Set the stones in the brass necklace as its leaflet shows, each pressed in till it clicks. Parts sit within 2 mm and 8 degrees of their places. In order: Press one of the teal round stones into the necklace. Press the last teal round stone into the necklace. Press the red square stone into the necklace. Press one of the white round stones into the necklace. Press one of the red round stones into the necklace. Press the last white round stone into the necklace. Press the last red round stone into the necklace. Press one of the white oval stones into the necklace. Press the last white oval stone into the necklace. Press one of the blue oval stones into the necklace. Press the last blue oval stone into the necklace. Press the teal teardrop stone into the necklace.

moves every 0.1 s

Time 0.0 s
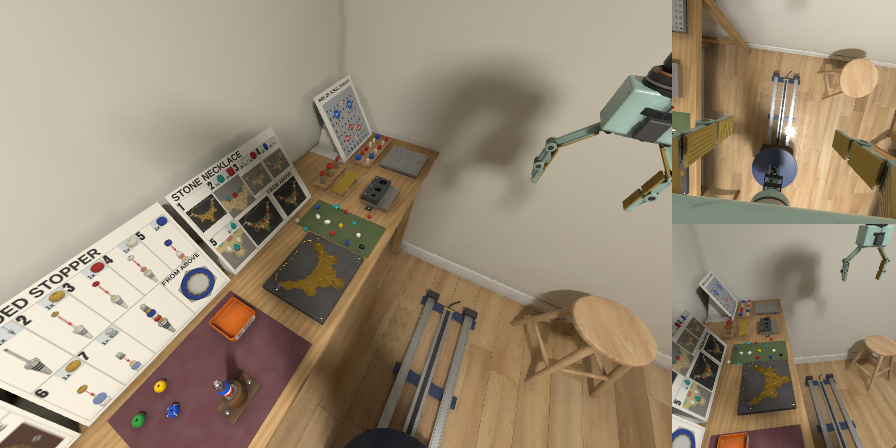C549 R644603366500600500585500448176e593455281

hold
R492501501500498500500
R480502502501494500500
R464502504501490499500
R451503505502486499500
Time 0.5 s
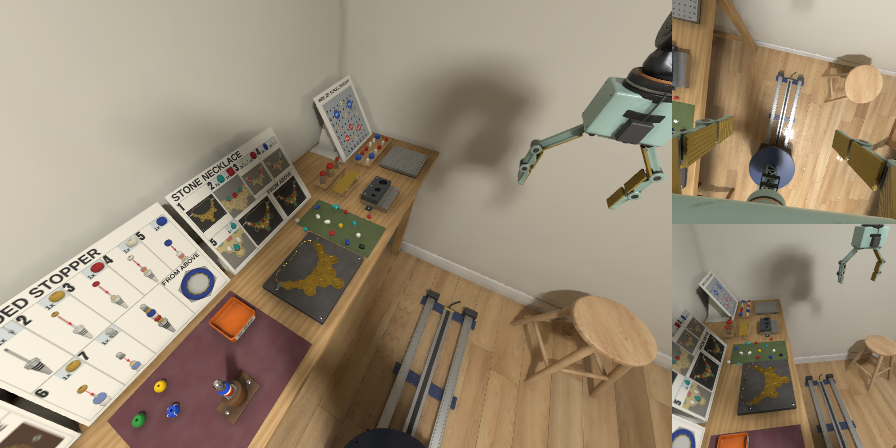C548 R634604368501600501590500457176e589454281

R444503507502484499500
R443504507502483500500
R443504507502483500500
R442505506502483501500
R443504506502483502500
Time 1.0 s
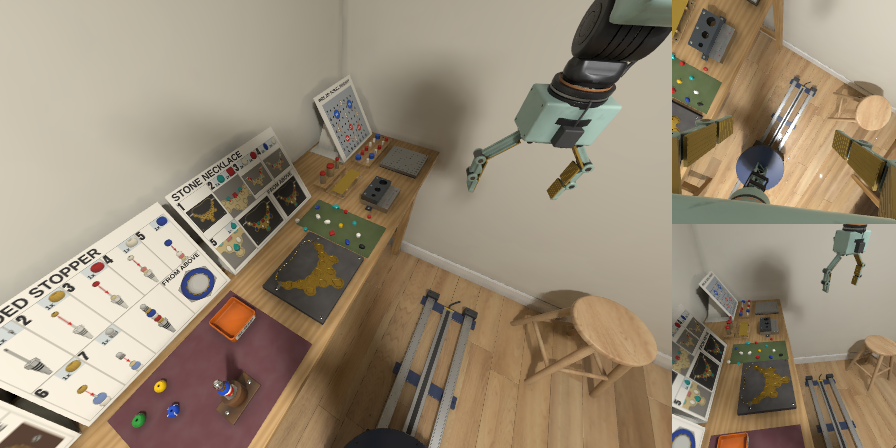C549 R604607371503600505599498486176e574450278

R444503507502484502500
R443504507503484502500
R442505507503483502500
R443505506502483503500
R443504507502483503500
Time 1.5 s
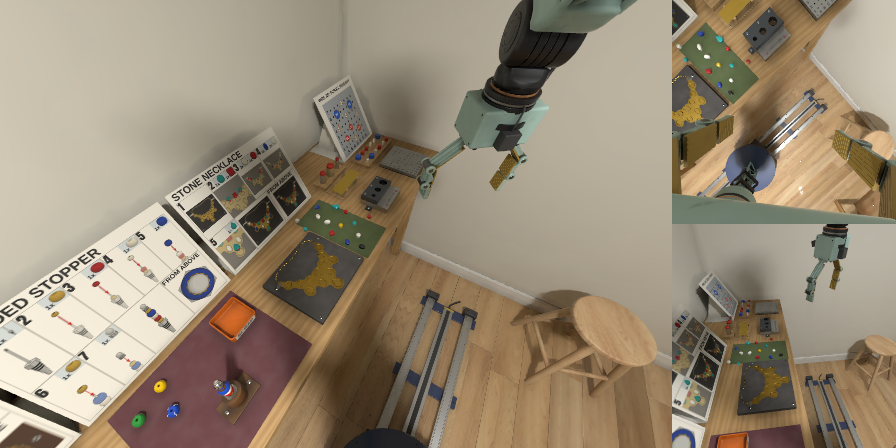C549 R575609374501600508599498516176e562448278

R442504507502484503500
R442504506502484503500
R443504507502483503500
R443504507502483504500
R442504507502483504500
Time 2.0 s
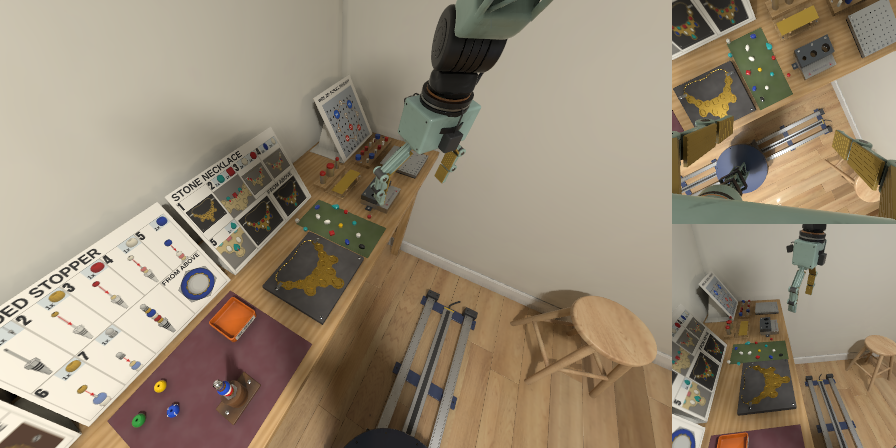C548 R545611378497599511589498545176e551449280

R443505508502483504500
R443505508502483504500
R453504506502486504500
R473502503
hold
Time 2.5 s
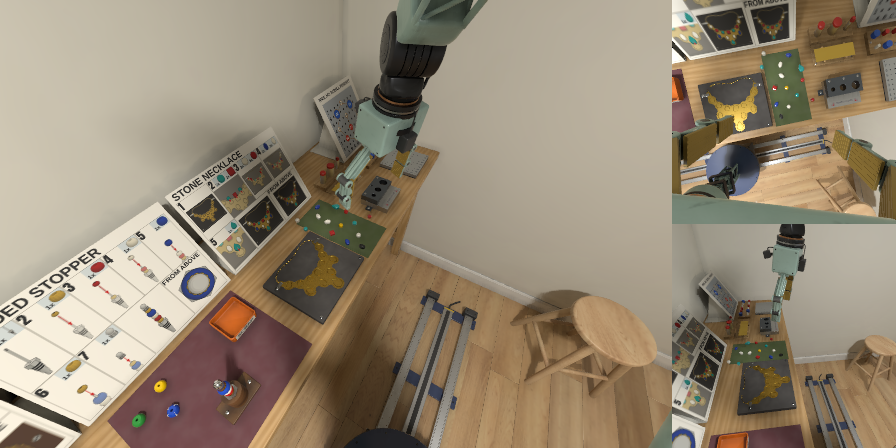C548 R523613380492599512577498563176e541450283

hold
hold
R500501501500500501460
R499507504500500500460
R498515509499500500460
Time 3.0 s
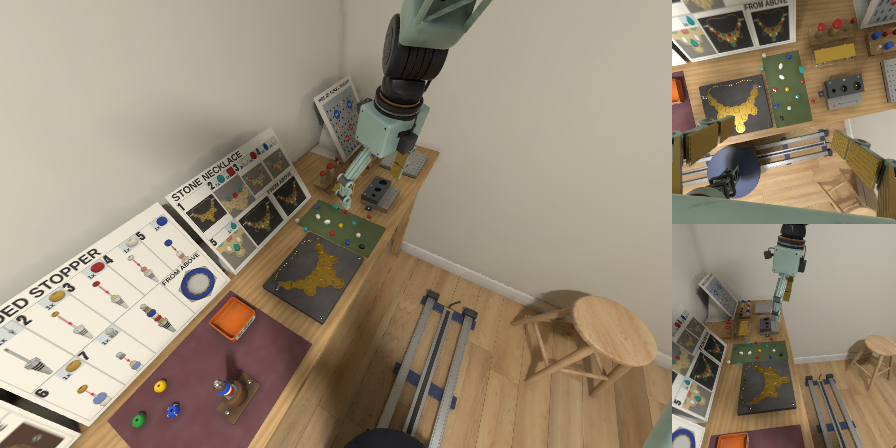C548 R523614381491599512577500563167e542451284

R497525514498500499460
R496532518498500499460
R495534519498500498460
R495534519498500498460
R495533519499500498460
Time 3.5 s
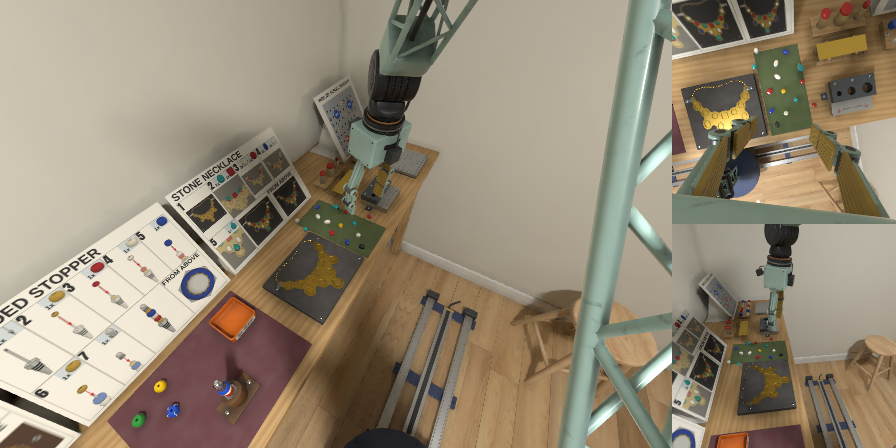C548 R521631390493600506577501563095e539461301

R495534519499500498460
R495534519499500499460
R495534519499500499460
R496534519499500498467
R496533519500501498500
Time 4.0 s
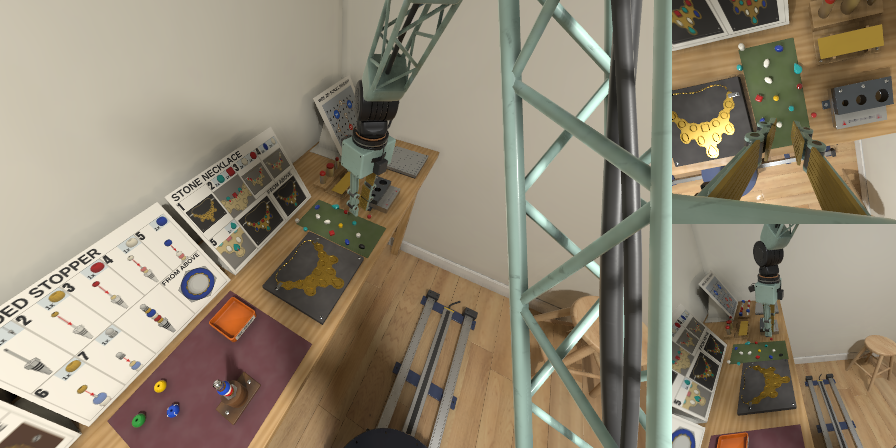C548 R519647399496600502577502563031e534475319

R496534519500501498500
R496533517499500499500
R496526515500500499500
R497518510500500499500
R498508504
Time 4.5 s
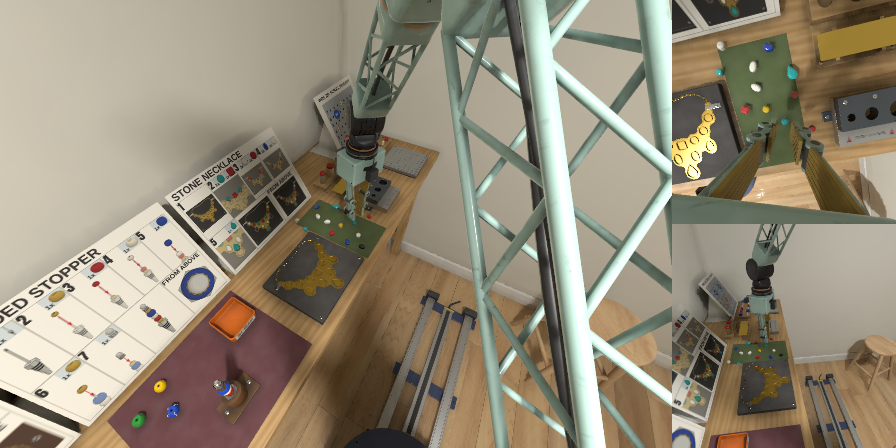C548 R517662408499600499578502563026e531488332

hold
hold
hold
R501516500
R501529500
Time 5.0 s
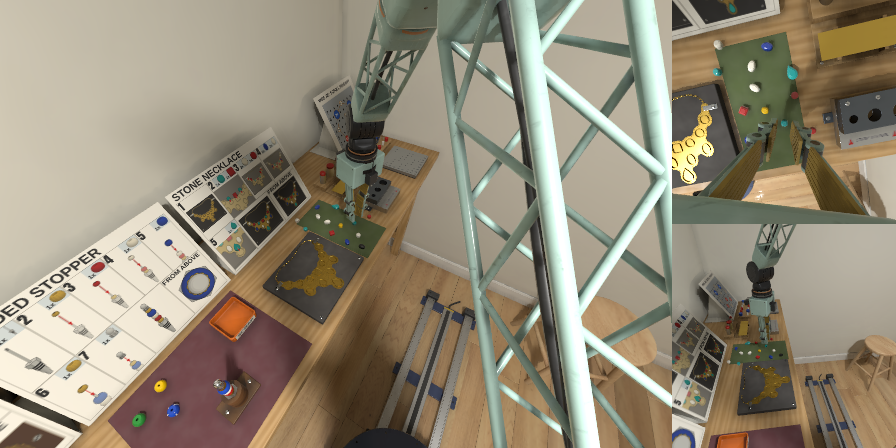C548 R517666408499600500578501563026e530489333

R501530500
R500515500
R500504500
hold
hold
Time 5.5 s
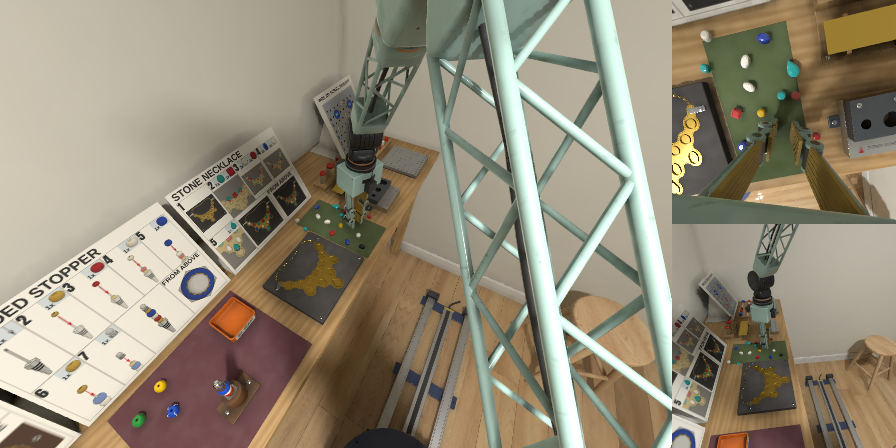C548 R517672408499600500578501563026e530494337

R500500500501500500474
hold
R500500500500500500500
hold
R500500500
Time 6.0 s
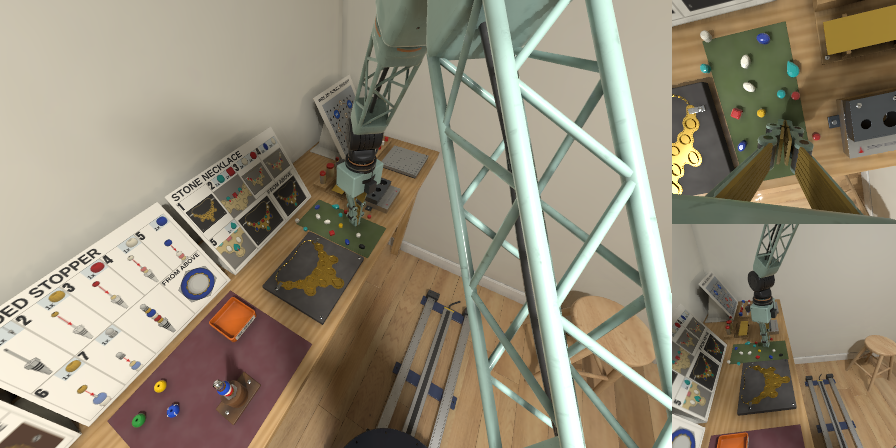C549 R517672408499600500578501563001e530494337

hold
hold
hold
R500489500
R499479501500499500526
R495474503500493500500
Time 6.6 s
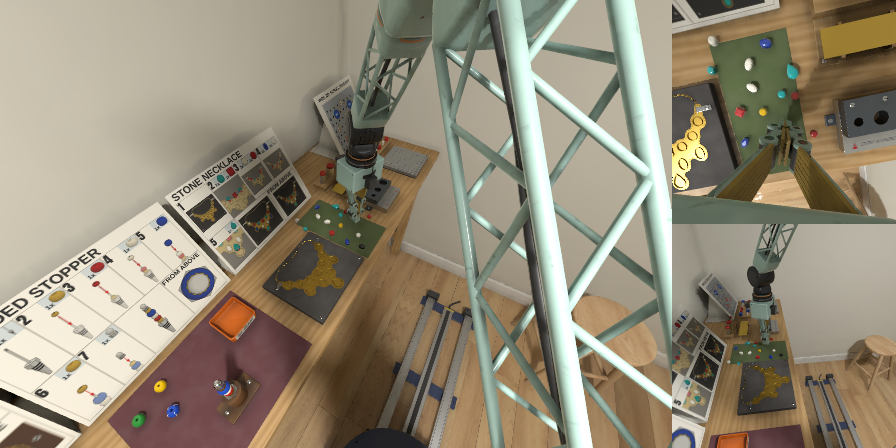C548 R517667408499600501577501564000e530492335

R489480507500485500500
R482487512499477500500
R478492516499471500500
R476499518500469500500
R476502516500469500500
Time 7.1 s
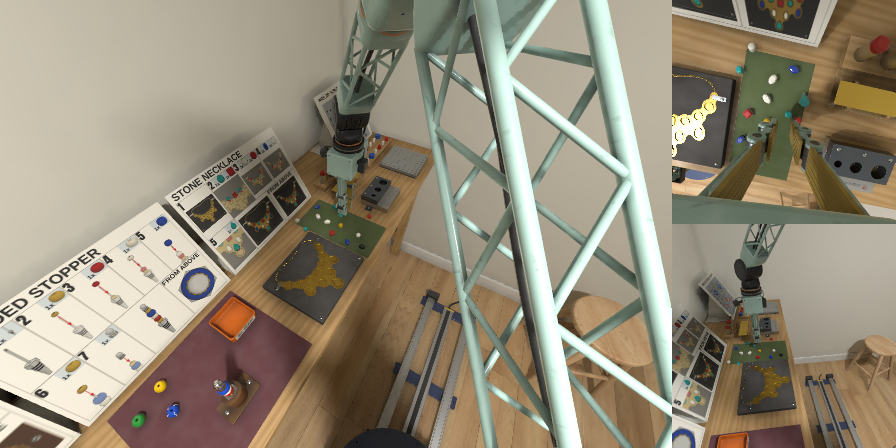C549 R506662415499600499540501592026e525492334

R481507513501475500500
R487511510501483500500
R494508505501492501500
R497503501501497501500
hold
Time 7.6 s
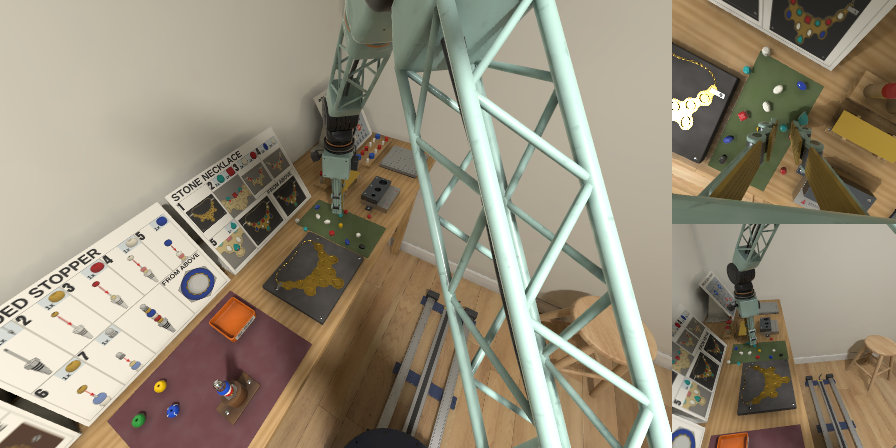C548 R502665418499600499519501598026e521497338

hold
R501504500500496500500
R501506499500491500500
R501508499500488500500
R501507499500488500500
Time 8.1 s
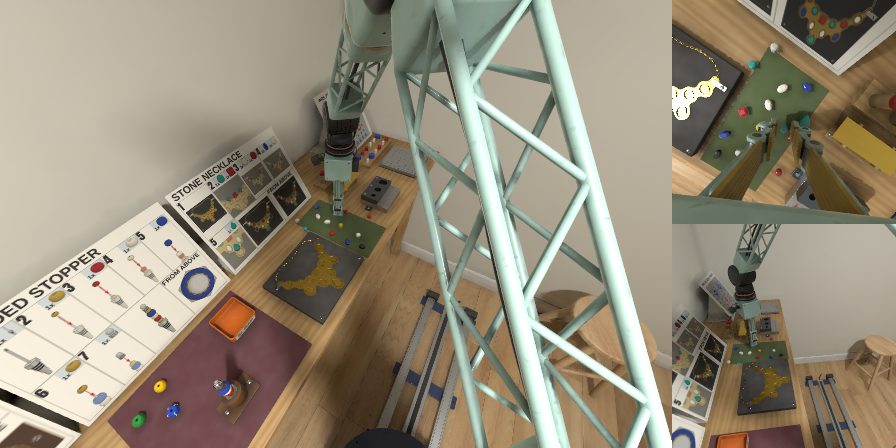C548 R502667418499600499506501600026e521498338

R501509500500493500500
R501512500
R500512500
R500511500
R500506500
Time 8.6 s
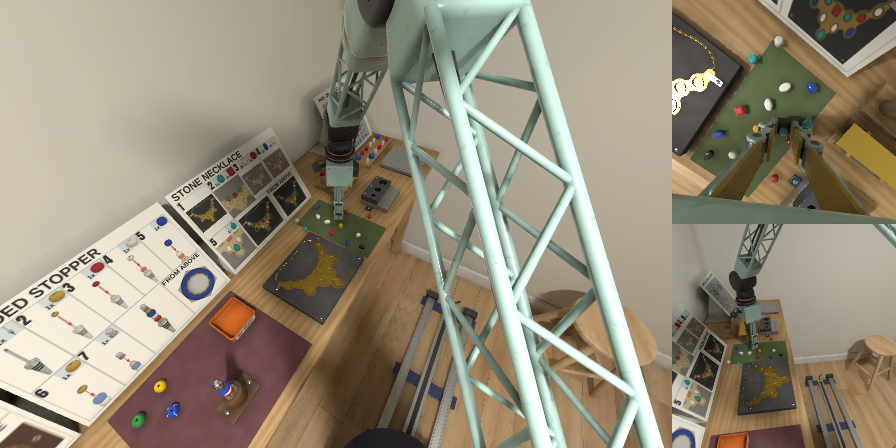C549 R502673418499600499502501600026e521501340

hold
hold
R500500500500500500474
hold
hold
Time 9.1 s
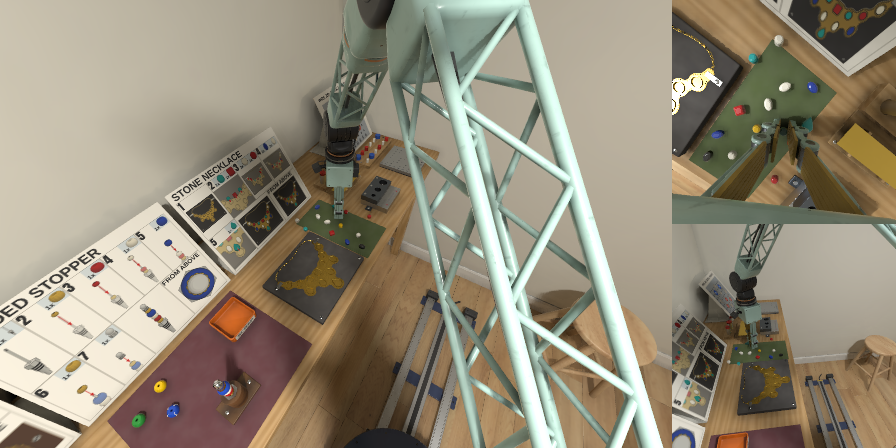C549 R502673418499600499502501600015e521501341

hold
hold
hold
R500487500
R499475498
R497471488
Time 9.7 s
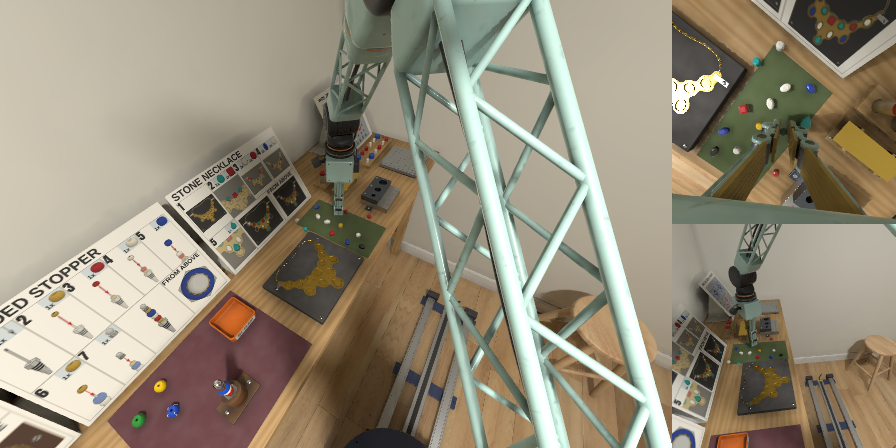C548 R502666417499600500502500600014e521498339

R493479476
R489487461
R486492451
R486497446
R486499446
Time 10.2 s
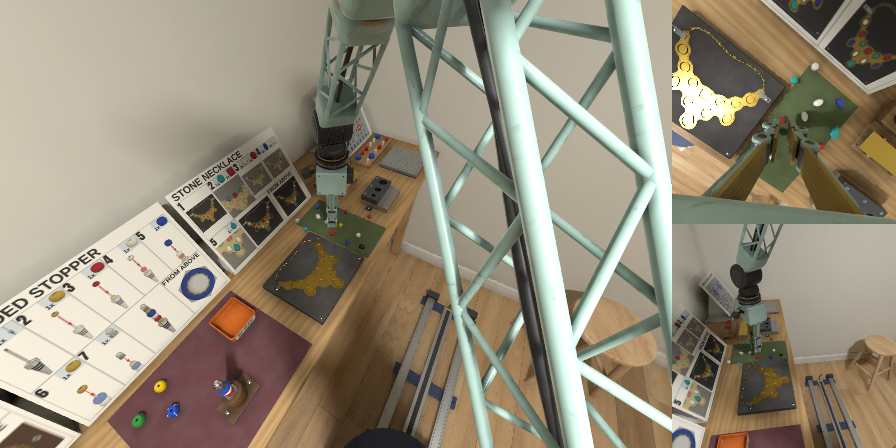C549 R496661395499600501502499600014e518485325

R486500447
R485501446
R485501446
R486502448
R489507459
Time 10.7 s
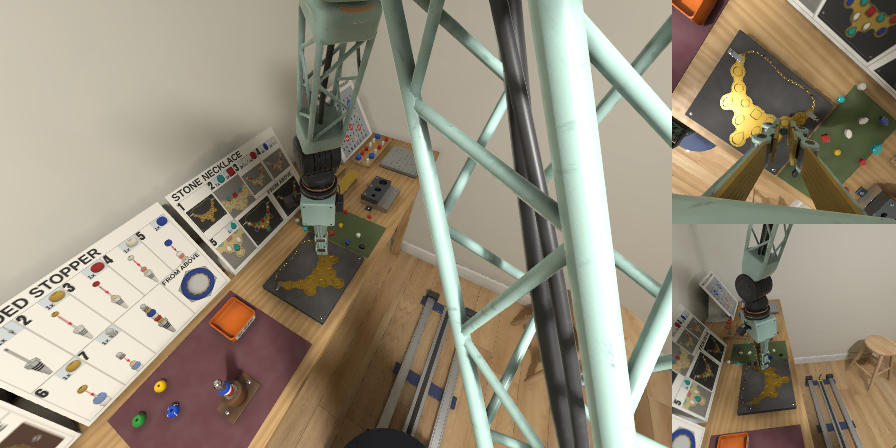C548 R489662367500600501502499600014e511475313

R492510471
R496509485
hold
hold
hold
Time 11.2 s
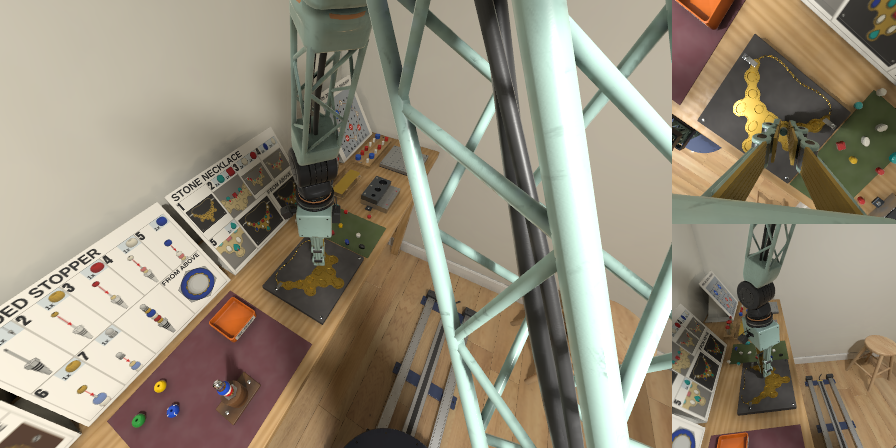C549 R487665362499600499502501600014e509475312

hold
hold
R499505500
R499509500
R499510501
R500508500
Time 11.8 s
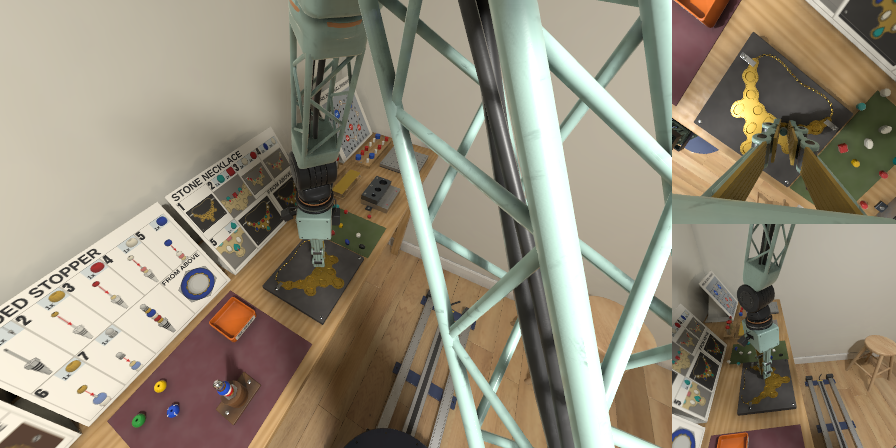C549 R487667362499600499502501600014e508477314

R500506500
R500506500
R500506500
R500508500
hold
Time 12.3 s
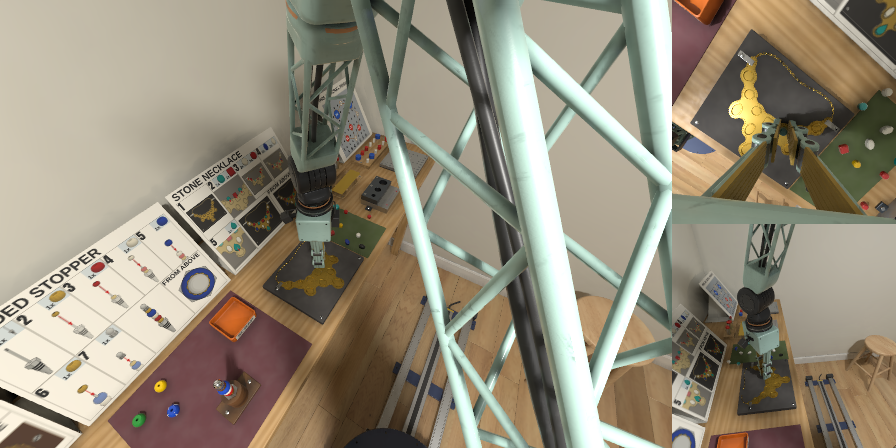C548 R487669362500600500502500600014e507478315

hold
R500504500
R500501500500500501510
R500500500500500501506
hold
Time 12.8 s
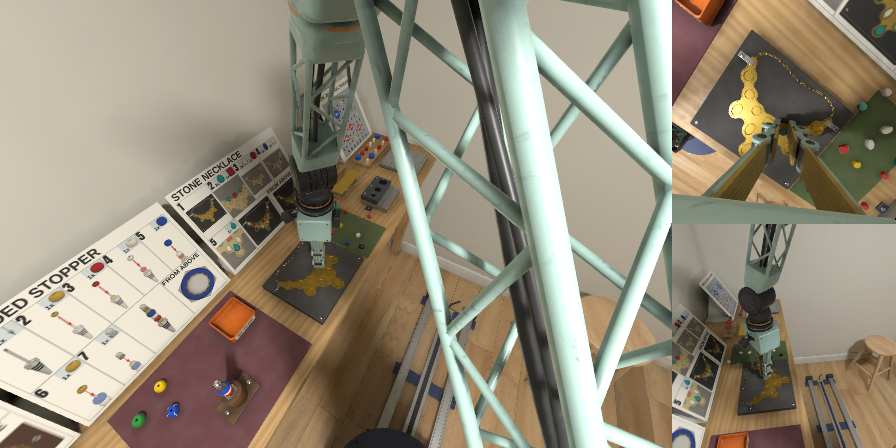C548 R487668362499600500502500600018e508478314

hold
R500499500
R500493500
R499486501500500500505
R496484510500504500500
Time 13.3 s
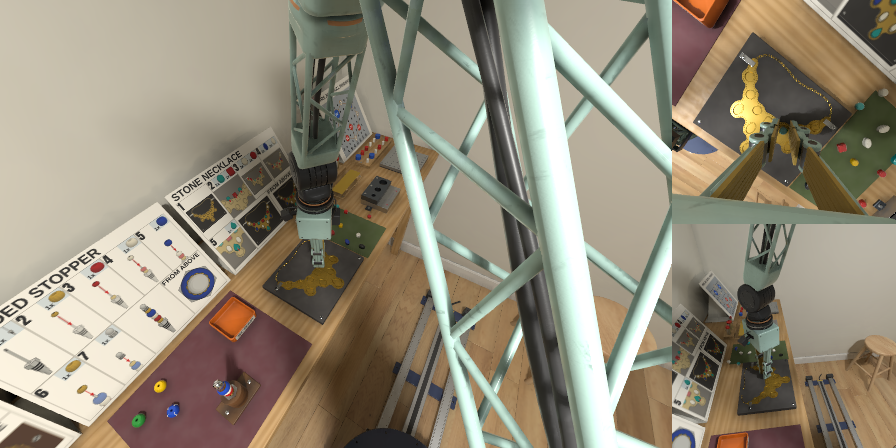C548 R487666362499600500502500600023e508476313

R492487522499508500500
R488493535499513500500
R485496542500516500500
R482499546500518500500
R482500547501518500500
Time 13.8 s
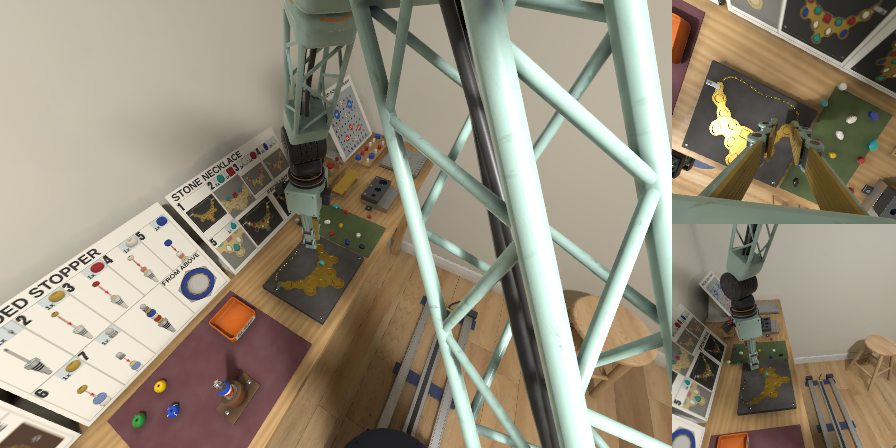C548 R480661380499600498525502597026e507481318

R483502546501518500500
R483504544502517501500
R486508537502514501500
R490511526502509501500
R495508513502505501500
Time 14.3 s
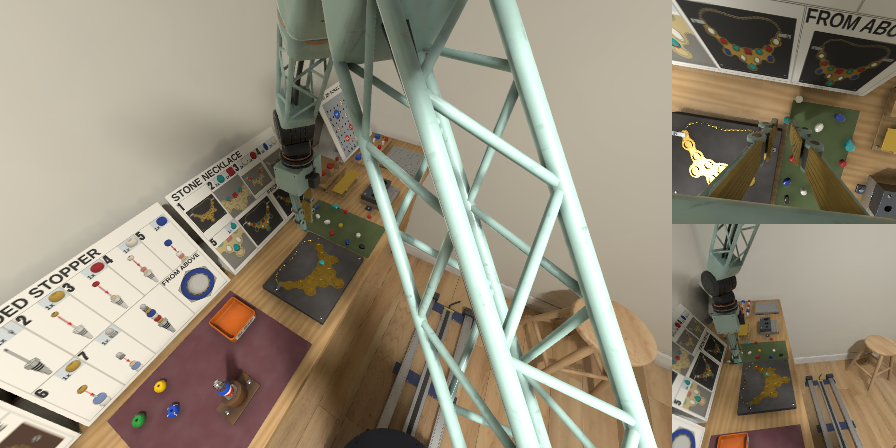C549 R473664400499600497550503586026e504492328

hold
hold
hold
R500513499
R500523499
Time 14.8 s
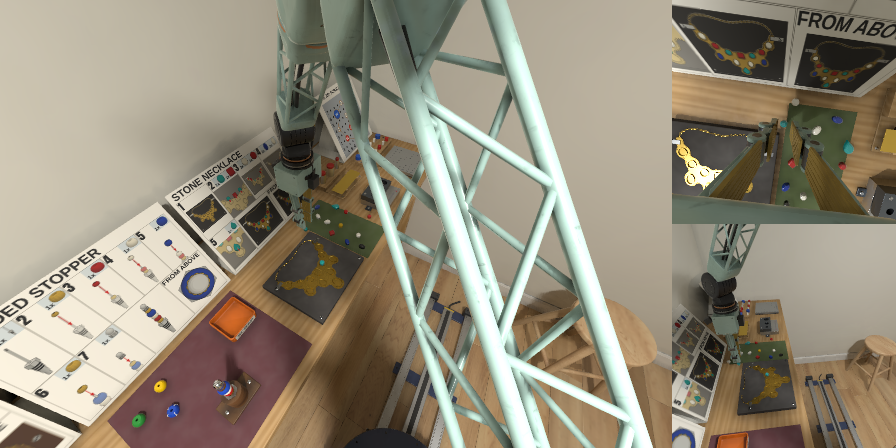C548 R472666401499600499552501586026e503494329

R499524499
R500513499
R500505500501500500500
hold
hold
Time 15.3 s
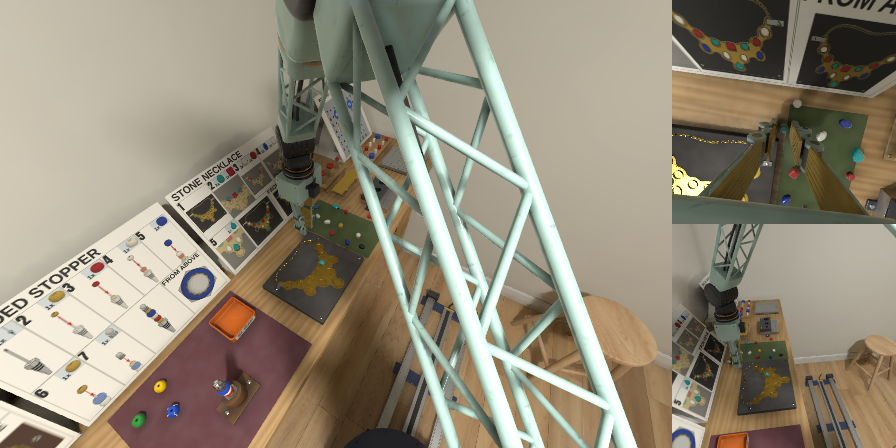C549 R472673401499600499552501586026e502497331

R500500499500500500474
hold
hold
hold
hold
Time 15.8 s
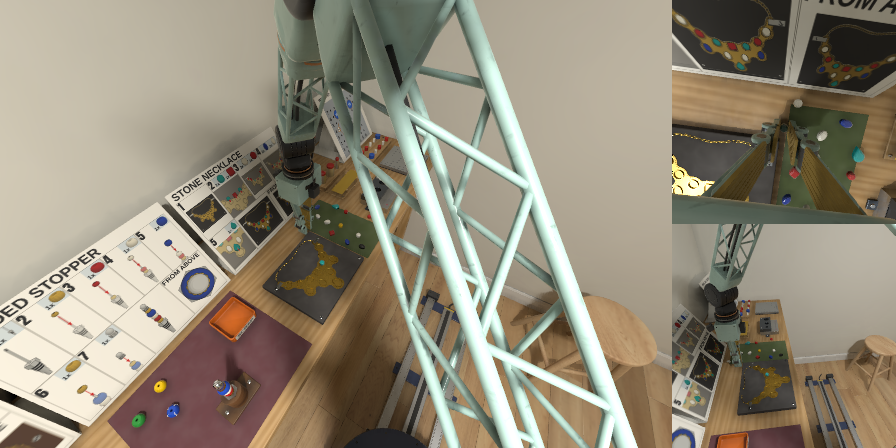C548 R472673400499600500552501586015e502497331

hold
hold
hold
R500487500
R500475499
R502470489
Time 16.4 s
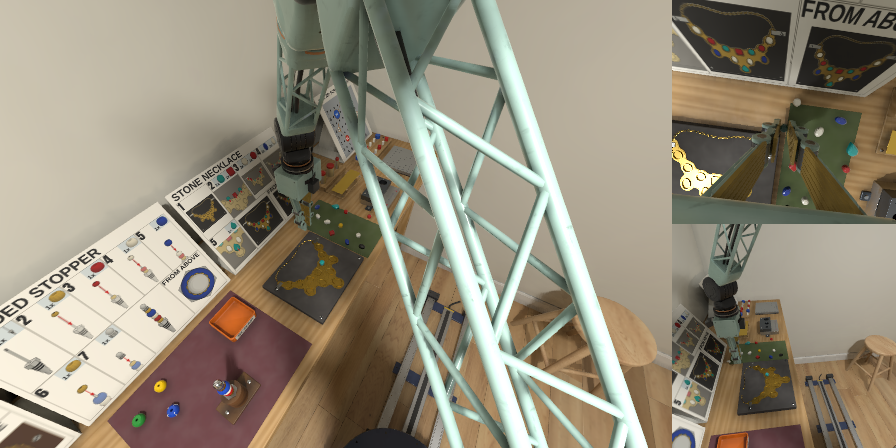C548 R472666400498600500552501586015e503494329

R503478477
R506486463
R507492454
R508497450
R508499449
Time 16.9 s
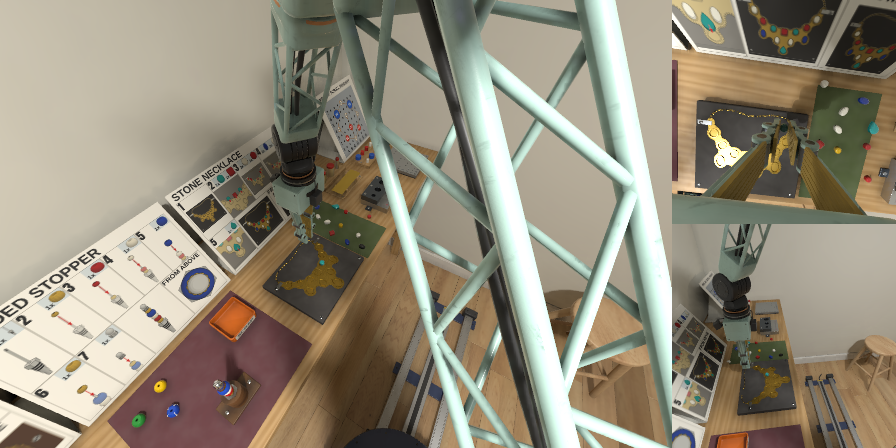C549 R476661379498600502552499586015e505481317

R508500450
R507501450
R508501449
R507502452
R506507461
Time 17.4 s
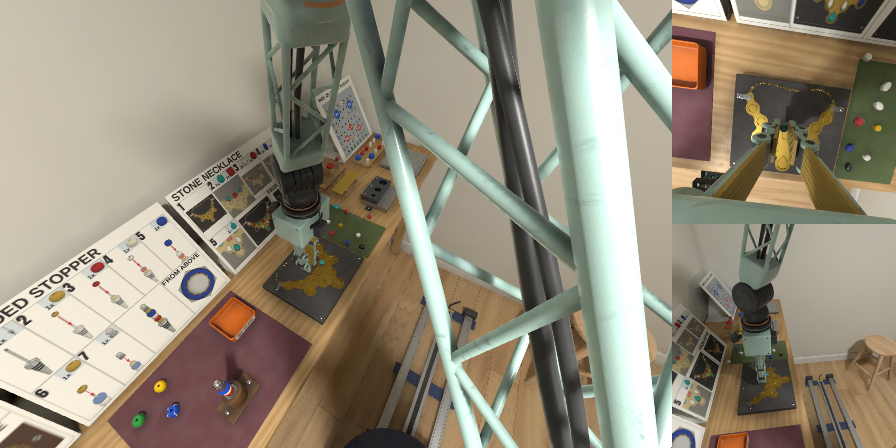C548 R479662353498600502552500586015e504472306

R504511473
R503509487
R501503496
hold
hold
